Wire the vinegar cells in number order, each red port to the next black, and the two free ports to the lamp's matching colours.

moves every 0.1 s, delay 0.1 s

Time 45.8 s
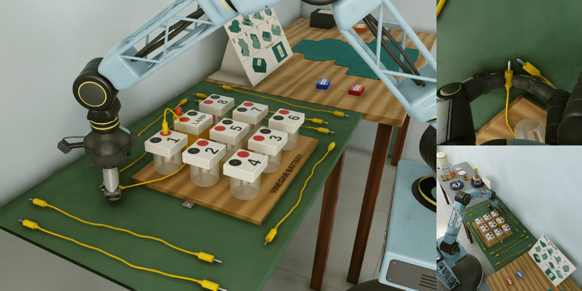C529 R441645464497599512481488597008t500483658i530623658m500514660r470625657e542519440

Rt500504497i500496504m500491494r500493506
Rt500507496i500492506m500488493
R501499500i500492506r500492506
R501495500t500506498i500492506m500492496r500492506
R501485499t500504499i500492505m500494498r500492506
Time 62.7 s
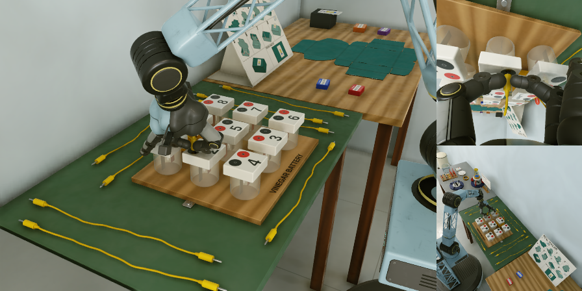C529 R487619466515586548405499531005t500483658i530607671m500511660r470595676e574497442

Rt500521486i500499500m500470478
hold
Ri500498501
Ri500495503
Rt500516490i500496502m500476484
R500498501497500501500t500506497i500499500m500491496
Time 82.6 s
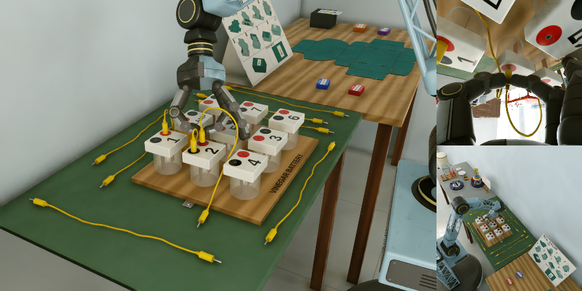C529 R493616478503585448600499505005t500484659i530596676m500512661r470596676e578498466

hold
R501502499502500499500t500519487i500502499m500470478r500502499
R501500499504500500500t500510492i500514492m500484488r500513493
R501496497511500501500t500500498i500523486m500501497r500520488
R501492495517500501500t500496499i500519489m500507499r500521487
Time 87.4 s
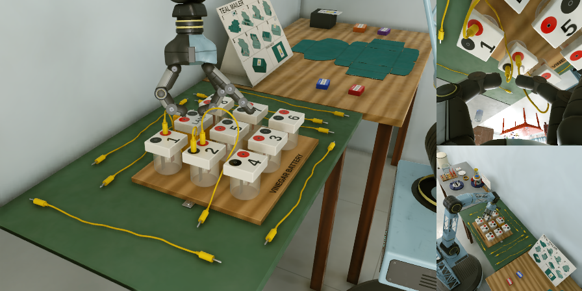C529 R485601476505597478598499518021t500476658i530624657m500520660r470625657e585494456

R500498480504462500500
R504501478504459501500t500501500
R505501478504459501500
R506502479504460501500
R506502478504460501500
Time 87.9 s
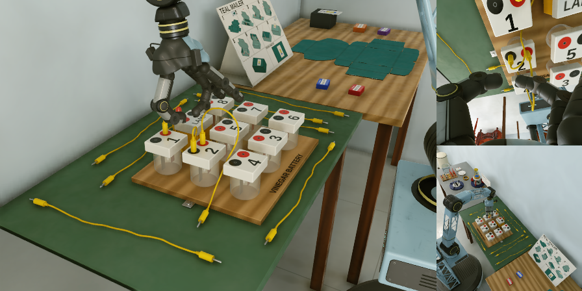C529 R487601465515599493562496578019t500477658i530624657m500520660r470625657e584494452

R506502477503460502500
R506502478503460503500
R507501479503460504500
R507501478502460504500
R507501479501460504500
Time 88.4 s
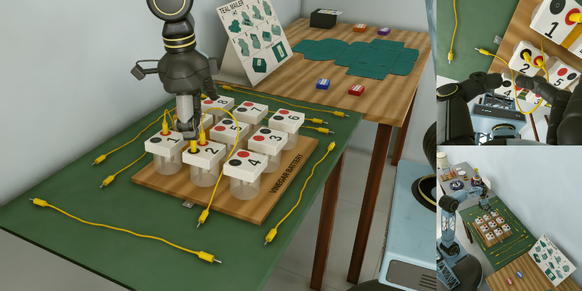C529 R490602454509599508493493600019t500477658i530624657m500520660r470625657e592491448

R507501479501460504500
R507502479501459504500
R507504479500459504500
R507505479499460504500
R507513480498462504500
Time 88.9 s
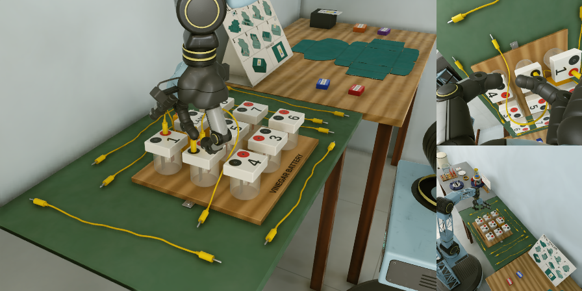C529 R493604443495599510428489569019t500477658i530624657m500520660r470625657e602488446

R506527481498464503500
R505542487498473502500
R502554494498486501500
R501553498
R500544500
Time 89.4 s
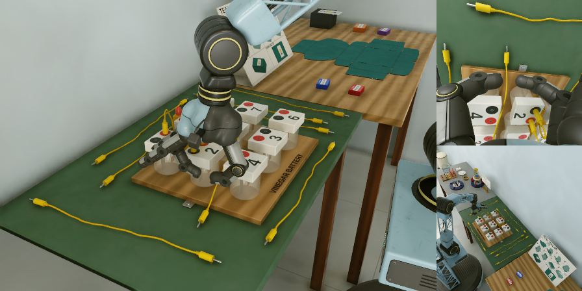C529 R495625437489599504407488536019t500477658i530624657m500520660r470625657e596490447

R501527500500501501500
hold
R501502500
hold
hold
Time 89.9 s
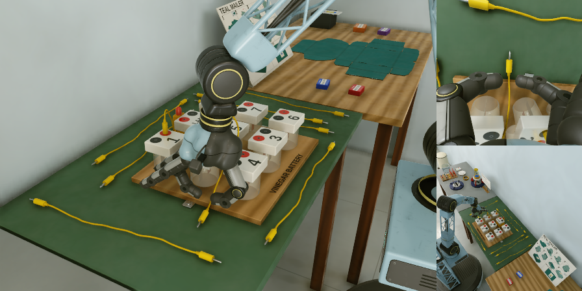C529 R495632437489599504408488536019t500477658i530624657m500520660r470625657e592491447

R499508501
R497517502e485504506
R496524502
R497524502
R499520500
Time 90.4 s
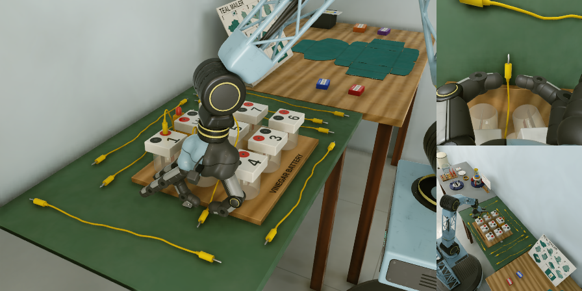C529 R494641438489599504408488536019t500477658i530624657m500520660r470625657e585493449

R499515500
hold
R500502501
hold
R500500500
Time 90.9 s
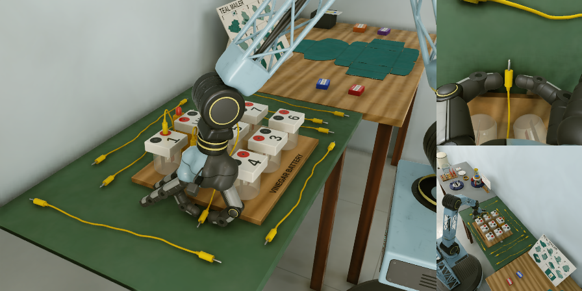C529 R494645438489599504408488536019t500477658i530624657m500520660r470625657e582494449

hold
hold
hold
R499500500
hold
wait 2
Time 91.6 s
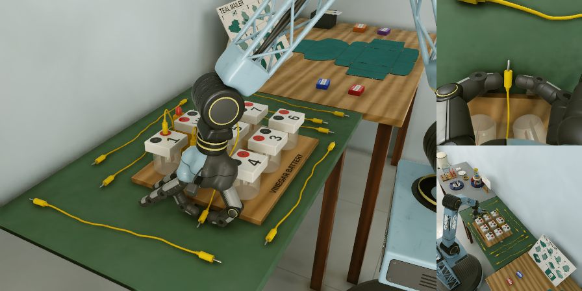C529 R493645438488599504408488536019t500477658i530624657m500520660r470625657e582494449

Rt500503500m500497500
R500501500t500505500m500495500
hold
Rt500504500m500495500
Rt500503500m500495500
Rt500500501m500499500
Rt500501499i500499501m500496498r500498501
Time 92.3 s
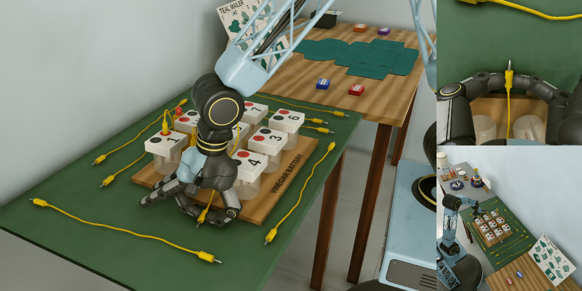C529 R493645438489599504408488536009t500482658i530624657m500514660r470625657e581494449

Rt500504497i500495504m500492495r500495505
Rt500507495i500491507m500488492r500493506
Ri500492507m500489494r500492506
R500498500t500508496i500492506m500488494r500492506
R501494500t500507497i500492506r500492506
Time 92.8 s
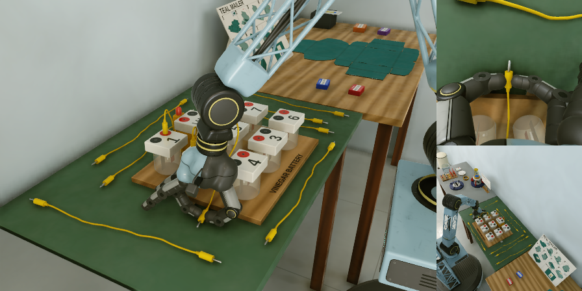C529 R493645438489599504408488536006t500483657i530616664m500513659r470616664e582494449

R502485500i500492505r500492505
R502474500i500492505r500492505
R502459499i500492505r500492505
R501447500i500492505r500492505
R500439500500500499500r500492505
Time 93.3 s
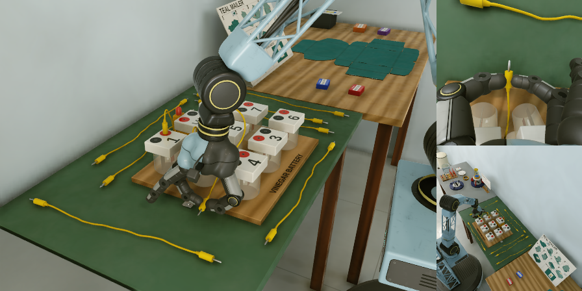C529 R494635438488599504408487536006t500484657i530606671m500513659r470606670e590491448

R499437501499500498500
R499437501499501497500
R499437502499502496500
R498437502499502496500
R498436503499501496500
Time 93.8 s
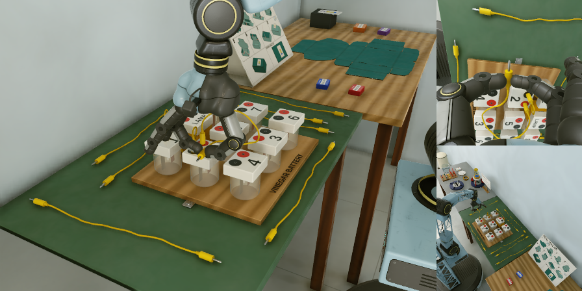C529 R494599438492600503408491538005t500484657i530600675m500512659r470598675e608487446

R499436502498501496500
R499437503498502496500
R501438506499502496500
R506442511499502495500
R517455524499501493500
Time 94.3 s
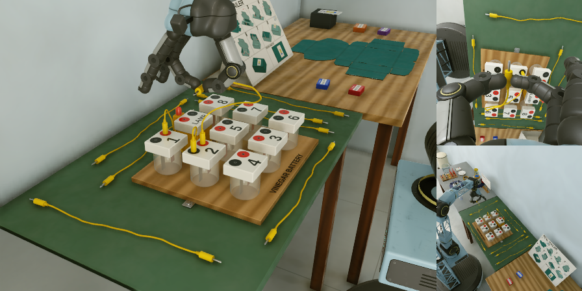C529 R495566440498600501409497541005t500484657i530600675m500512659r470598675e612486445

R527471538499501491500
R535487547498502491500
R538497549498501491500
R539504550499501491500
R536512548501501491500
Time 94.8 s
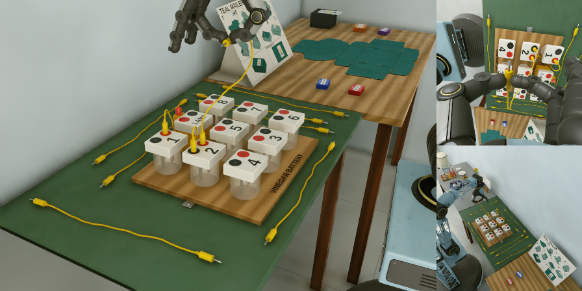C529 R511555460511599498410511542005t500484657i530600675m500512659r470598675e618486446

R529530536506501495500
R520549522512500498500
R512559510517500501500
R506563503519500502500
R504564500520500503500
